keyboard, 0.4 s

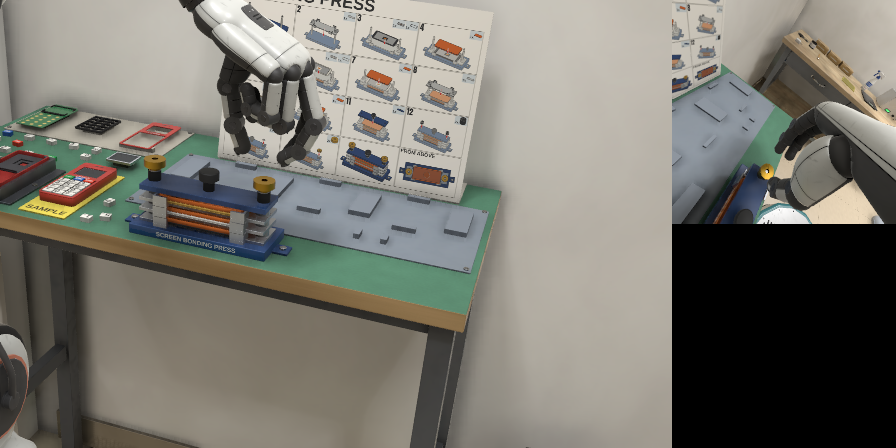R -59 374 1010, -1 100 -1, 97 1 -25, 40, tips 21 36 177, 34 97 178, 9 97 178, -14 57 94, -30 56 84. Base. Camera 523, 4 43 90, 100 -9 0

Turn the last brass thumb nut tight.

> a2 r23 s8 q17
